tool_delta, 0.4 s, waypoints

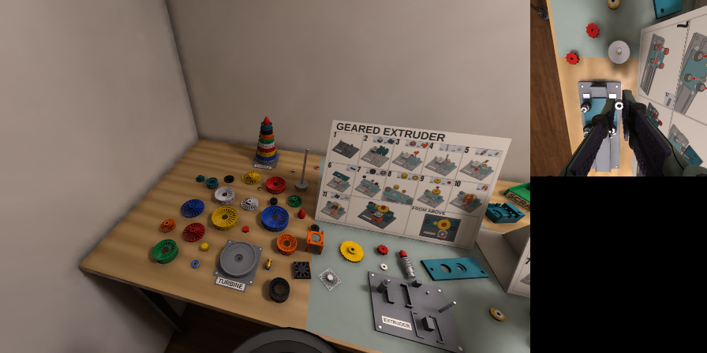R 669 403 110, 0 100 0, 24 0 97, 10. Base. Camera 522, 0 65 76, 100 0 0

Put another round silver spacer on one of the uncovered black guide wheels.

R501500499500500500497 B487458501
